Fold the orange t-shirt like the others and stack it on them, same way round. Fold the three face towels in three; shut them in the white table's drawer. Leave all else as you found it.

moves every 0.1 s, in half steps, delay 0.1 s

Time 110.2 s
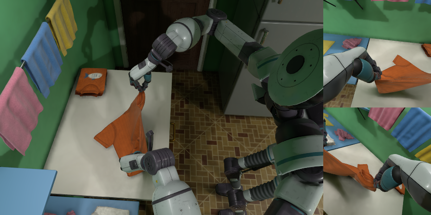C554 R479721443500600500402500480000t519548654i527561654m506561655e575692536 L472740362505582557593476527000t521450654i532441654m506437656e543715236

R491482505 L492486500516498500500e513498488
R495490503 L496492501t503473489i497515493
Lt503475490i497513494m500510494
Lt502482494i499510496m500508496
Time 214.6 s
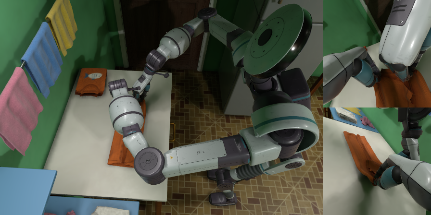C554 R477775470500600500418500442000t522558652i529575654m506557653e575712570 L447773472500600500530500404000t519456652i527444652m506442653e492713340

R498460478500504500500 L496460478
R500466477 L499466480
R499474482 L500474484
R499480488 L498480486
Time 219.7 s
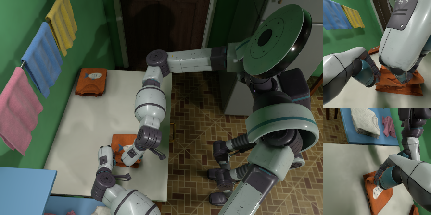C554 R471775376504590542417527451000t522558652i529575654m506557653e500718482 L442773378504591542532539413000t519456652i527444652m506441653e536729268

hold
hold
hold
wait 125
R500490506498500501500 L500492506
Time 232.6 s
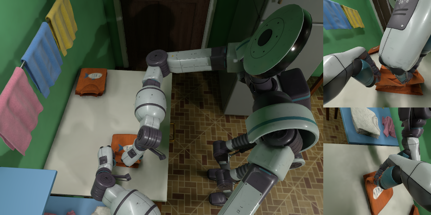C554 R471775376504591542417526451000t522558652i529575654m506557653e500718482 L442773378504591542531539413000t519456652i527444652m506441653e536729268

R500480515496500501500 L502482514498500501500
R500470525494500502500e506496531 L502470524494500502500
R502464531494500500500 L502462532494502502500
R503460536492500500500 L502458537492502502500e475470509
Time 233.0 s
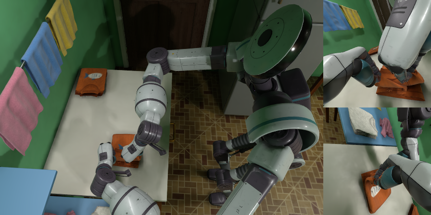C554 R471770380503592539417524450000t522558652i529575654m506557653e501717486 L442769382503592540531537412000t519456652i527444652m506441653e535727268

R502458539492500500500 L502458539492500500500e473466509
R503458543492500500500 L503456541492500500500
R503458543492500500500 L503458543492500500500
R504460545492500500500 L504458545492500502500
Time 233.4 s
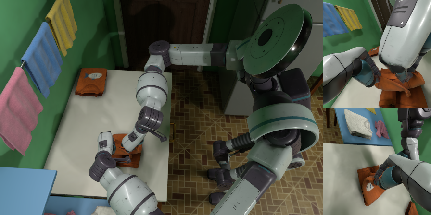C554 R472761388502594534417521448000t522558652i529575654m506557653e503714496 L442760390503594534530532410000t519456652i527444652m506441653e529721270

R504460545492500500500 L504460547492500502500
R504462547492500500500 L504462547492500500500
R503464549492500500500 L503464549492500500500e465470526
R503470551494500500500 L503468551492500500500e466470528
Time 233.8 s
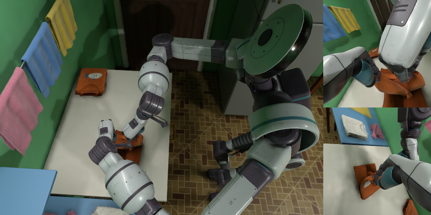C554 R472752398501596527417516447000t522558652i529575654m506557653e509711511 L443751400502596528530526408000t519456652i527444652m506441653e521715276

R504474555494500500500 L504474553492500502500e465476532
R505480557492500500500 L505478557492500502500e466482536
R505486557492500500500 L505484557494500500500e467484538
R505488559494500500500 L505486559494500502500e467484540
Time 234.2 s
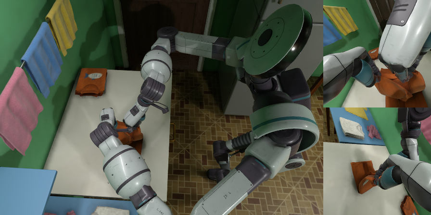C554 R473748410501598522417513446000t522558652i529575654m506557653e516709524 L444746412502597523530521407000t519456652i527444653m506441653e514710283

R503492559496500499500 L505492559494500502500e467486540
R504492555496502499500 L504492555494500502500
R505496550496500499500 L503494551
R503496541496500499500 L503496541498500501500
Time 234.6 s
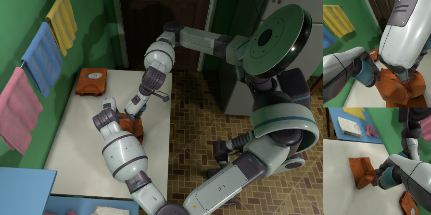C554 R474746420501598519417511446000t522558652i529575654m506557653e522709533 L445745422501598519530518406000t519456652i527444653m506441653e509708290

R502498531 L504500530498500501500
L502500516
R499500504
L498500499500500500500
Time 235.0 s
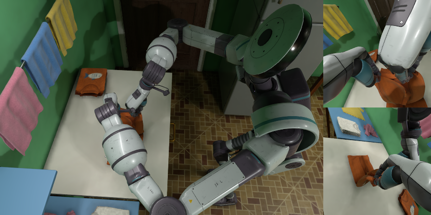C554 R475746425501599517417511446000t522558652i529575654m506557653e527709539 L445745427501598518530517406000t519455652i527444653m506441653e506708295

R500500500
L500498500
hold
hold
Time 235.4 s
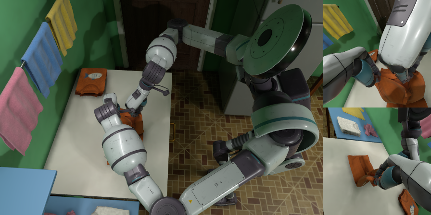C554 R475746425501598517417511446000t522558652i529575654m506557653e527709539 L445744427501598518530517406000t519455652i527444653m506441653e506708295

R501500502
hold
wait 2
R499500488 L501500489
R498502478502500501500 L500502477502500499500
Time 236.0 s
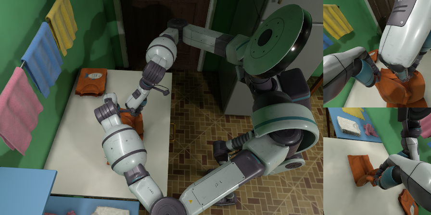C554 R475746426502598517417511446000t522558652i529575654m506557653e527709539 L445744427501598518530517406000t519455652i527444653m506441653e506708294

R497504464506500500500 L497504464506500498500
R496506455508500500500 L496506455508500498500e524510467
R496508447508500500500 L495510450510500497500e529512461
R496512447510500499500 L494510448510500499500
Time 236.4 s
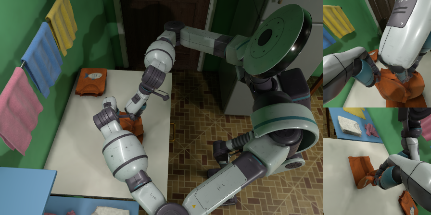C554 R474747419501598521417513446000t522558652i529575654m506557653e522709533 L445745421502598521530519407000t519455652i527444653m506441653e509709290

R496516445510500499500 L496516447510500499500
R496516445510500499500 L496516447510500499500
R496518447510500499500 L496520447510500499500
R496518447511498501500 L496522447510500499500
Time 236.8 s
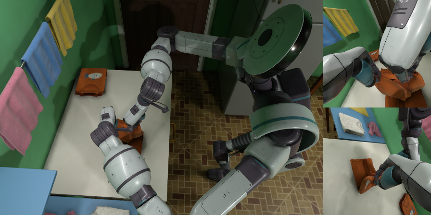C554 R473750408502596527417517447000t522558652i529575654m506557653e513709520 L444748410502596528530526408000t519455652i527444653m506441653e517714281

R497522449513498501500 L495524450510500497500e533520470
R495526452512500499500 L495528452510500497500e532520473
R495532452510500499500 L496530453512500499500e533524475
R496536453510500499500 L498536455512500499500
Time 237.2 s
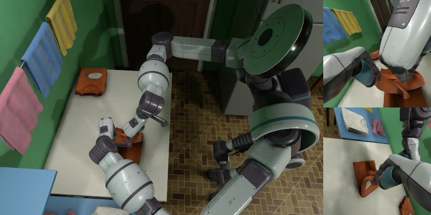C554 R472754398502593536417522448000t522558652i529575654m506557653e506709506 L443752400503594535531532410000t519455652i527444653m506441653e524718275

R496536455510500499500 L497536457512500499500
R497534457511500501500 L497536457510500499500
R497536459513500501500e486514440 L497538457512500499500
R497538459512500499500 L497540459512500499500
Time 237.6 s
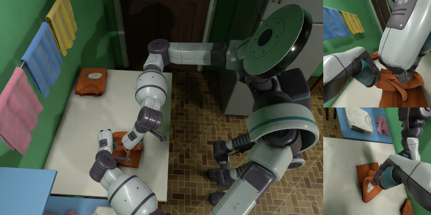C554 R472762389503590543417526451000t522558652i529575654m506557653e502711494 L442760391503590543531540414000t519455652i527444653m506441653e531725271

R497540459512500499500 L495542460514498498500
R495540460515500500500e483488438 L496542462514498498500
R496542462515498500500e482470439 L498544461514500498500
R497542464515498500500 L498544463514500498500
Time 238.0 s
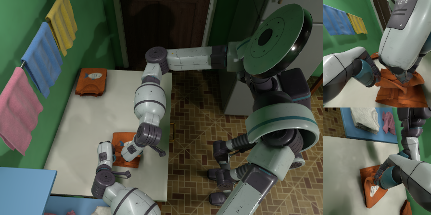C554 R471771380504585553417533454000t522558652i529575654m506557653e498710477 L442769382504585553532549419000t519455652i527444653m506441653e538734269

R498540468515500500500 L498544468515500500500e521534503
R498538469514500498500 L497540472515500500500e518532506
R498530476512500499500 L498532478512500499500
R500524484508500500500 L498524484510500497500
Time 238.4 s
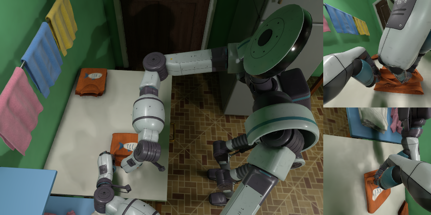C554 R471779373505579562418538457000t522558652i529575654m506557653e497711464 L441777375504579561532557424000t519456652i527444653m506441653e542741270

R500512492504500501500 L500514492506500498500
hold
hold
hold
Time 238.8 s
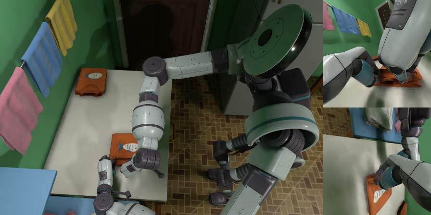C554 R470781372505577564418539459000t522558652i529575654m506557653e497711462 L441780374505576564532560427000t519455652i527444653m506441653e543743271

hold
hold
R499500498
L498500501
R499500498
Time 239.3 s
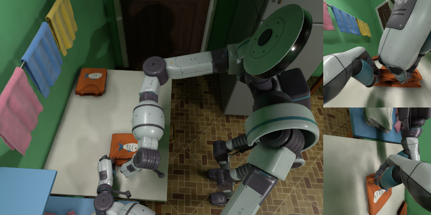C554 R470781372505577564418539459000t522558652i529575654m506557653e497711462 L441780374505577564532560426000t519455652i527444653m506441653e543743271

hold
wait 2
R501502496 L501502496
R500502492 L500502492
R500504485 L498504486
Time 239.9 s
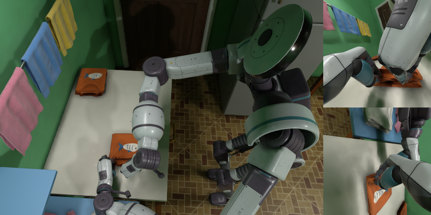C554 R470781372505577564418539459000t522558652i529575654m506557653e497711461 L441780374505577564532560426000t519455652i527444653m506441653e543743271

R501504481 L497504482
R501506481 L496506478
R499506482 L497506480
R500504485 L498506484
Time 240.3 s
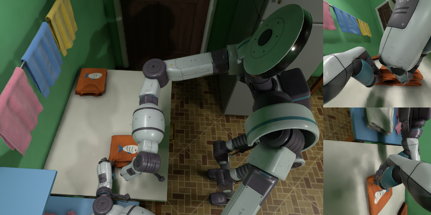C554 R470782368505577564418539459000t522558652i529575654m506557653e497712458 L441781370505576564532560426000t519455652i527444653m506441653e544743270

R501502489 L499504490
hold
R499500498
hold
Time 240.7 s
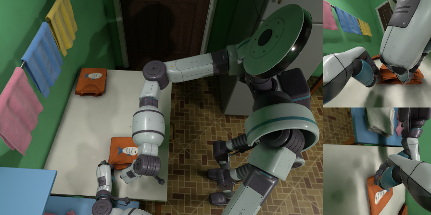C554 R470783366505577564418539459000t522558652i529575654m506557653e497712455 L440781368505577564532560426000t519455652i528444653m506441653e544743270

hold
Lt505477493i501513494
Rt501512494i500488495m500500498 Lt504483495i501507497m500501498
Rt500495500i500495499m500509501 Lt503495499i501492501m500490500
Rt500486501i501501500m500512501 Lt502505501i500484502m500484501
Rt499482502m499516503 Lt502507501i501482501m500485501
Rt499484502i500503501m500512502 Li501487501m500491501
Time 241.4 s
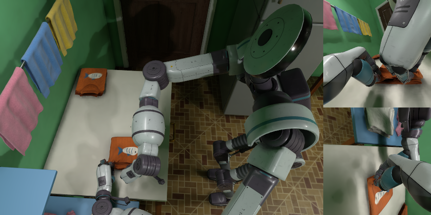C554 R470783366505577564418539459000t522550652i530574654m505567654e497712455 L440781368505577564532560426004t521455652i529433654m506429654e544743270

Rt499492501m501507501
Rt500498500
hold
Rt500501500
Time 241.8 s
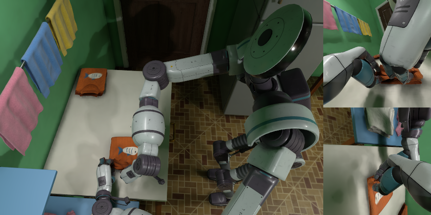C554 R470783366505577564418539459016t521540653i530576655m506576654e497712455 L440781368505577564532560426017t522460653i530424655m506423654e544743270

Rm500500499
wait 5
R500500492 L498500492
R500500484 L498500484
R498500476 L497498474e502490491
R498500469 L496498468e502488491
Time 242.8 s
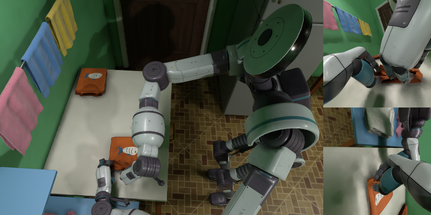C554 R470783364505577564418539459016t521540653i530576655m506576654e497712454 L440781366505577564532560426017t522460653i530423655m506423654e544743270

R498498463 L497496464e504488491
R498496461498500501500 L498496463498500501500
R498492461494500500500 L498492463494500502500
R499486467490500501500 L499486465490500501500
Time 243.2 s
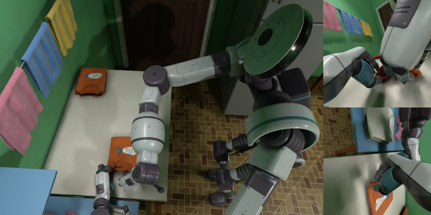C554 R470782356505577563418539459016t521540653i530576655m506576654e498712447 L439781358505577563532559426017t522460653i530423655m506423654e545741268

R507476481484500502500e499506513 L503476479485498500500
R515468496480500503500 L508468490481496499500
R519466507480502503500 L512466497481494499500
R521464509482504503500 L512466499485494498500
